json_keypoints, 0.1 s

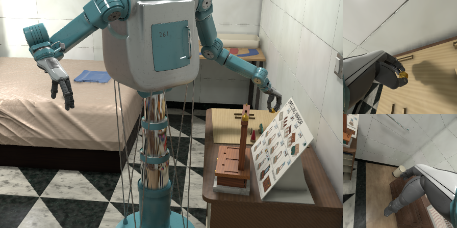R 189 -540 395, -1 1 -100, 100 -1 -1, 96, tips 15 -12 123, 21 106 124, 4 106 125. L 217 637 79, 0 0 -100, -19 -98 0, 18, tips 16 -30 124, 24 -63 126, 6 -63 125. Base. Camera 1310 -1065 832, -69 62 -38, 66 75 1
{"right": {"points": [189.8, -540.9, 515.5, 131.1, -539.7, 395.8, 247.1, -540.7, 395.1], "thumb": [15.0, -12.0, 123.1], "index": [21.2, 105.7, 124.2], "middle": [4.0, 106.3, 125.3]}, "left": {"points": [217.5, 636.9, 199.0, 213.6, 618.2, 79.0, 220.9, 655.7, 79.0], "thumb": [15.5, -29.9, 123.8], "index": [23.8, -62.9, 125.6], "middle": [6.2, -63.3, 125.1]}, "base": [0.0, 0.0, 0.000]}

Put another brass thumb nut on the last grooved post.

{"right": {"points": [189.9, -540.9, 515.1, 131.3, -539.6, 395.4, 247.3, -540.7, 394.8], "index": [21.2, 105.6, 124.3]}, "left": {"points": [240.6, 592.8, 223.0, 237.7, 580.8, 103.1, 244.1, 603.3, 103.0], "thumb": [16.4, -38.9, 121.5], "index": [22.8, -58.5, 124.0], "middle": [6.2, -60.0, 123.6]}, "base": [0.1, -0.1, 0.000]}
